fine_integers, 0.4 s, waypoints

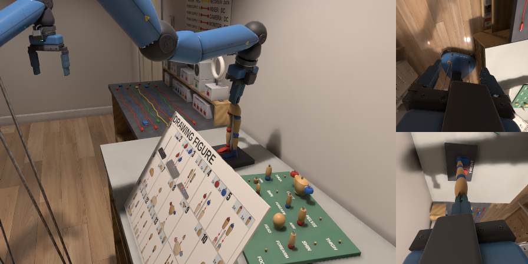R 440 -626 1005, 20 16 -97, -64 77 0, 5. L 512 13 1061, 0 0 -100, 0 -100 0, 94. Base. Camera -553 -503 1325, 91 0 -41, 1 -100 3
43983,-62551,100502,-9818,27214,1281,455,51216,1318,106111,31412,4,13,9400,0,0,0

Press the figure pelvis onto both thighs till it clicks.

43964,-62566,99768,-9813,27215,1275,42,51220,1387,106132,31409,4,17,9400,0,-15,7
